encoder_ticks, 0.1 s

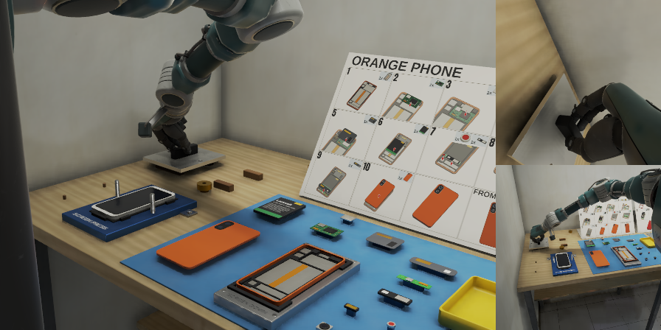R joints 70 68 -101 70 35 -23 23, 599 -566 46, 14 -57 -81, 97 23 0, 13, tips 15 33 125, 24 60 126, 6 61 126, -10 40 66, -22 39 60. Torso joints 750. Base. Camera -471 23 409, 77 -55 -31, -58 -81 1
2842,2825,901,2842,2451,1785,2305,13,15,33,125,24,60,126,6,61,126,-10,40,66,-22,39,60,750,0,0,2048

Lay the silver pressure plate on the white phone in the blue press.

2841,2825,901,2842,2451,1785,2305,0,18,61,113,21,47,121,5,49,119,-10,40,63,-21,39,58,750,0,0,2048
